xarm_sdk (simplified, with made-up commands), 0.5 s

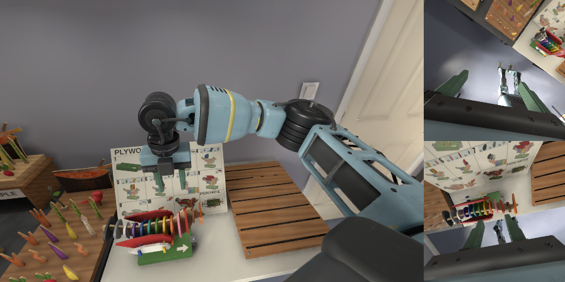R 473 -101 260, 0 0 -100, -33 -94 0, 45. L 344 304 460, 0 0 -100, 0 -100 0, 110. Base. Head -28 32. Camera 142 -43 600, 74 -40 -53, -48 -88 0
right.set_servo_cartesian([473.2, -100.9, 259.7, -180.0, -0.1, -19.4])
right.set_gripper_position(350)
left.set_servo_cartesian([344.1, 304.1, 460.1, -179.9, -0.2, 0.1])
left.set_gripper_position(850)
base.move(0.0, 0.0, 0.0)
head.move(-28.5, 32.2)

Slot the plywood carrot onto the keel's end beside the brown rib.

right.set_servo_cartesian([500.5, -69.6, 270.1, -180.1, -0.4, -19.5])
right.set_gripper_position(850)
left.set_servo_cartesian([344.1, 304.0, 460.2, -180.0, -0.2, 0.1])
base.move(-0.1, -0.1, 0.0)
